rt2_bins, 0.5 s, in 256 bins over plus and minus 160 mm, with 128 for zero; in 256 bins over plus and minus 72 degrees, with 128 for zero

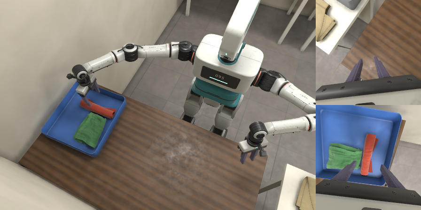R 462 -661 167, 0 1 -100, -100 -6 0, 95. L 425 297 175, 18 18 -97, 69 -72 0, 45. Base. Camera 917 47 1371, -42 -23 -87, -45 89 -2

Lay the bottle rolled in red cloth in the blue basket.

0 128 128 135 128 128 128 56 128 128 128 128 128 128 166 128 128 128
